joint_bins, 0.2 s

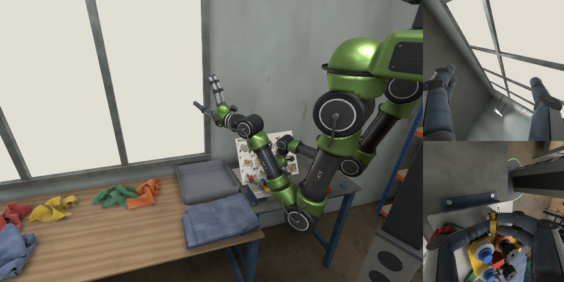R joints -6 7 85 -6 -79 -154, 475 -165 103, -40 13 -91, -86 29 42, 11, tips 0 -14 128, 12 14 130, -12 13 130. L joints 13 0 144 1 -56 0, 561 326 689, 77 16 62, 60 13 -79, 126, tips 0 75 145, 12 -74 147, -12 -74 147. Torso joints 787. Base. Camera -169 816 924, 72 -52 -45, -59 -81 -1

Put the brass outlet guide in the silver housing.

128 128 128 128 128 128 38 128 125 128 128 131 128 128 131 128 128 128 128 128 128 128 255 128 128 128 128 128 128 128 128 128 128 128 128 128
